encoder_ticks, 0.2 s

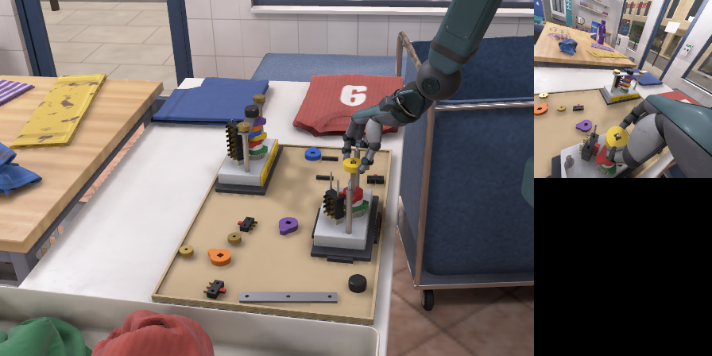R joints 63 17 144 -22 36, 281 -369 164, 39 1 -92, -3 -100 -2, 22, tips 16 20 124, 15 71 126, 6 44 66. Torso joints 695. Base. Camera 932 547 805, -38 -77 -52, -88 48 -5
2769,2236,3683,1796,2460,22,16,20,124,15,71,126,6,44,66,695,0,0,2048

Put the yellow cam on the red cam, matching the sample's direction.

2768,2288,3680,1748,2460,7,16,26,123,16,65,125,6,44,66,695,0,0,2048
